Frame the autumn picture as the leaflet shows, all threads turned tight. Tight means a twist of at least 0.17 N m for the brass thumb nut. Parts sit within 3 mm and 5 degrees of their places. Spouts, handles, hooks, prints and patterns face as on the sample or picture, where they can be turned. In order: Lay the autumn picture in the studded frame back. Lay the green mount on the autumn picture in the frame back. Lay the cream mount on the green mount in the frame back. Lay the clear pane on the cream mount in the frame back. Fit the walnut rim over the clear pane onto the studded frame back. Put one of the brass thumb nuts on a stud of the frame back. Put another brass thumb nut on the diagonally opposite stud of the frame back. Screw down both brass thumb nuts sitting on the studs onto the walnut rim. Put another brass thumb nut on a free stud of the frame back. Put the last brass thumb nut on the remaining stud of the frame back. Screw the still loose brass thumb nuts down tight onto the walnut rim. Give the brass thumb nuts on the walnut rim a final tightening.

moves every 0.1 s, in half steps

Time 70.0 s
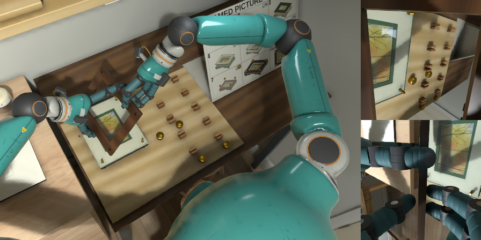C561 R483680360447574458558567546012t500485645i512514646m488513646e588646395 L468695363560568542552427545126t500588637i512413639m488413638e413649266

R515482510t500489501i500511501m500513501 L500500500
R527468519i500509500 L500502500499500504500
R537458526503496497500 L500506500496502510500
R549480527514480492500i500502500m500502500 L501510499490502518500
R558516527526466489500 L500516500484504527500
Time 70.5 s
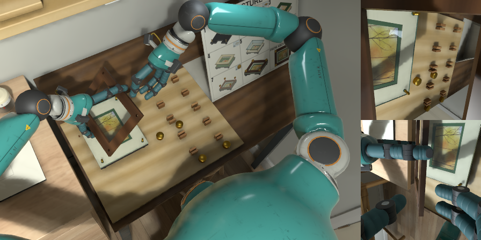C561 R492674365452577459557563553034t500474646i512525646m488525647e594643395 L468696363555574539558433547126t500588637i512413639m488413638e414647269

R559546520534456486500 L500520500480504534500
R556562515537450483500 L499524501477504539500e522464557
R555566510538450482500 L499524499477506542500e528462562
R555568510538450482500 L500526500476506544500
R555568510538450482500e494498500 L500530500477506542500
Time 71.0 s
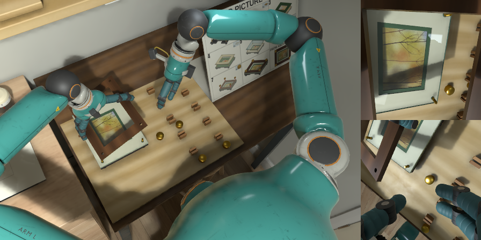C561 R508690370480594473531532590034t500474646i512525647m488526647e594643395 L467704362526595519578468553126t500588637i512413639m488413638e420638284

R554566509538450482500e497496500 L500534500479504538500
R548560509535456485500 L500540500481504532500
R541550507530464487500 L501540501486504528500
R530536504518474490500 L501532501490502518500
R517520503511484494500 L501520501496502510500
